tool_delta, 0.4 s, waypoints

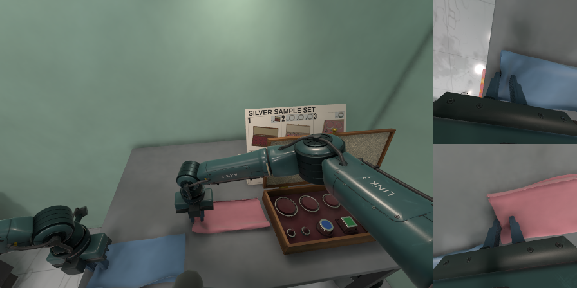R -64 555 324, 2 100 2, 99 -2 11, 21. L -320 555 185, 3 100 0, 99 -3 14, 21. Base. Head -8 37. Camera 568, 0 60 80, 100 0 0

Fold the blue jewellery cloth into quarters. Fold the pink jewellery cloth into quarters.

R500505504500499500490 L500503503501500499491 B500500500
